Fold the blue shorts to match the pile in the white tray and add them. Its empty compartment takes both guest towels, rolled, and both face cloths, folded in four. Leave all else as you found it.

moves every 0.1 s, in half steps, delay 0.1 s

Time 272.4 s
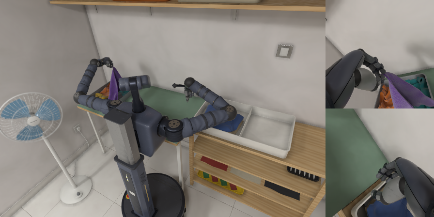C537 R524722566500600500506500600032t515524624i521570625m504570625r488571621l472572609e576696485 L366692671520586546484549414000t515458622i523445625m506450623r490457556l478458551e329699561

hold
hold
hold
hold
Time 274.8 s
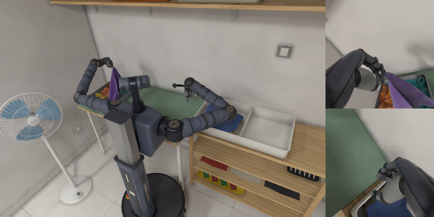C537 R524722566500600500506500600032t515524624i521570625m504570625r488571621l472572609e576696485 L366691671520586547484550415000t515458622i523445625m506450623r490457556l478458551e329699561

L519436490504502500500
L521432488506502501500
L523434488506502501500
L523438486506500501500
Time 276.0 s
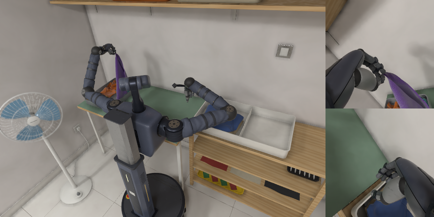C537 R524722566500600500506500600032t515524624i521570625m504570625r488571621l472572609e576696485 L382659663521580556481559422000t515458622i523444625m506450623r490457556l478458551e340698576

L536498485502508500500
L538498486502508500500
L540496486502506500500e504498502
L540496484502506500500e502494500
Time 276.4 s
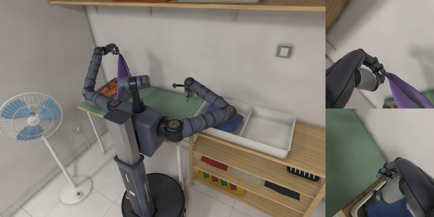C537 R524722566500600500506500600032t515524624i521570625m504570625r488571621l472572609e576696485 L389659660523579556477561424000t515458622i523444625m506450623r490457556l478458551e340698577

L542496484502508500500
L544498484502508500500
L548498487502508500500
L550498487502506498500
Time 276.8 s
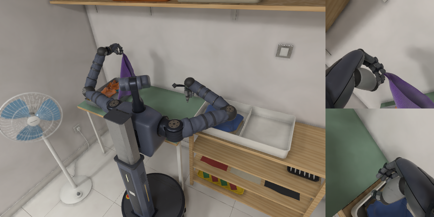C537 R524722566500600500506500600032t515524624i521570625m504570625r488571621l472572609e576696485 L400658657526579556472562426000t515458622i523444625m506450623r490457556l478458551e342697579

L550496485502506498500
L550496483502508500500
L552498485502508500500
L554498485502506500500
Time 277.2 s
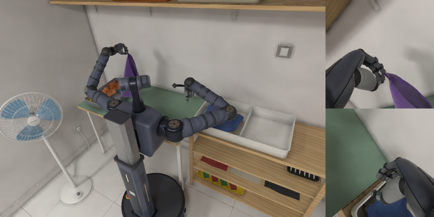C537 R524722566500600500506500600032t515524624i521570625m504570625r488571621l472572609e576696485 L409658654529578556469563429000t515458622i523444625m506450623r490457556l478458551e344697581

L556498485502506500500
L558498484502506500500
L560498484502506500500
L562498484502508500500
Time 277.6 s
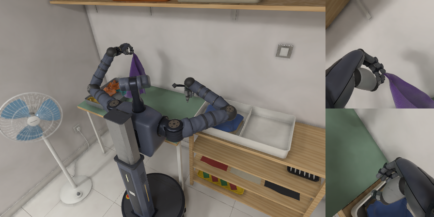C537 R524722566500600500506500600032t515524624i521570625m504570625r488571621l472572609e576696485 L423657650532577556466564431000t515458622i523444625m506450623r490457556l478458551e350696587

L562498484502508500500
L562500484502506500500
L564500484502506500500e532492521
L568500483504508500500e536490522
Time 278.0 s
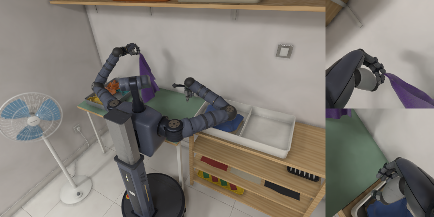C537 R524722566500600500506500600032t515524624i521570625m504570625r488571621l472572609e576696485 L435657647534576555462565434000t515458622i523444625m506450623r490457556l478458551e356695591

L568498483504508498500e538492522
L570500483502506498500e540492522
L572498483502506500500
L574498483502508500500
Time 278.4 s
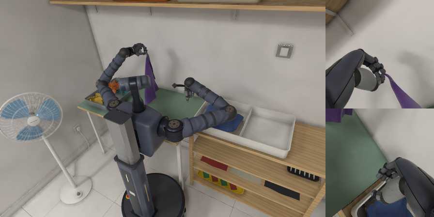C537 R524722566500600500506500600032t515524624i521570625m504570625r488571621l472572609e576696485 L452657643537575555459566437000t515458622i523444625m506450623r490457556l478458551e367693597

L572500483502508500500
L556500485
L537500490502502500500
L519498496
